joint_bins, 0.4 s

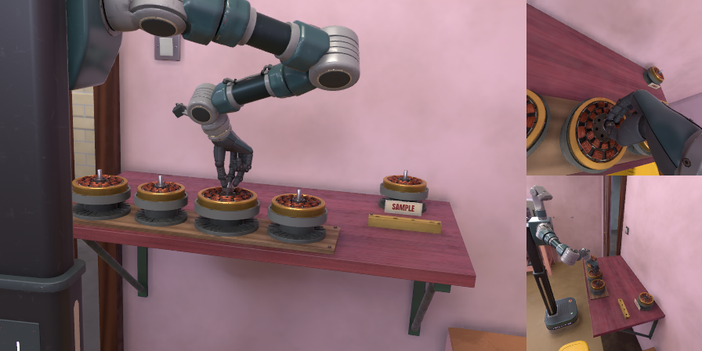R joints 62 61 -100 124 22 -80 109, 437 -223 125, -2 1 -100, 86 -51 -2, 12, tips 15 35 124, 24 60 125, 6 64 126, -10 41 66, -21 39 59. Torso joints 847. Base. Camera -906 -456 478, 97 11 -24, 12 -99 4

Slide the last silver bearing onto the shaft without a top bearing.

126 127 127 127 126 129 129 0 129 134 126 127 125 127 128 125 126 128 128 125 128 128 125 128 128 128 128
